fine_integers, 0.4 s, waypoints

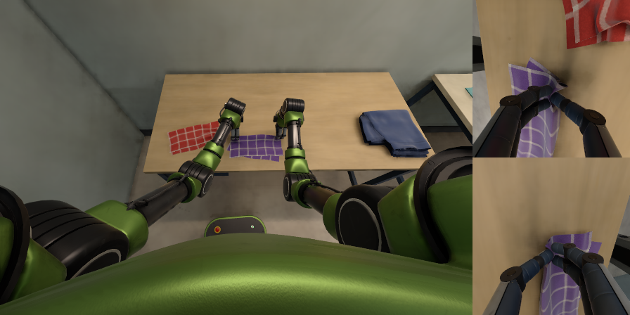R 581 -276 862, -27 2 -96, -96 -7 27, 0, tips 0 -6 146, 12 8 146, -12 7 147. L 593 -38 862, -27 2 -96, 96 -3 -27, 0, tips 0 7 145, 12 -7 146, -12 -7 145. Base. Camera 95 -6 1661, 42 -3 -91, -8 -100 0
58118,-27644,86189,21568,-20128,-3182,0,0,-555,14578,1152,849,14635,-1151,733,14734,59297,-3781,86176,-21046,-20298,2776,0,0,748,14453,1151,-686,14583,-1152,-731,14530,0,0,0

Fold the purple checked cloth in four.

58653,-27959,86057,21592,-19996,-3106,0,0,1059,13701,1152,-319,14142,-1152,-682,14126,59360,-4046,86059,-21002,-20438,2714,0,0,-502,13842,1151,327,14125,-1151,156,14146,18,-5,0
